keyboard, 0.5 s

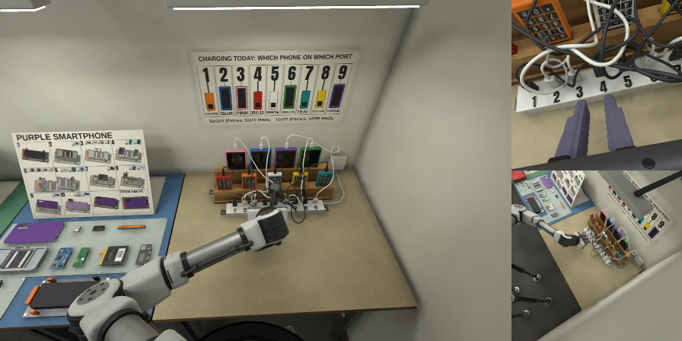R 29 644 478, -4 70 71, 100 1 5, 18. Base. Head -3 44. Camera 725, 0 69 72, 100 0 0

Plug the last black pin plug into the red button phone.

> d80 f2 s4
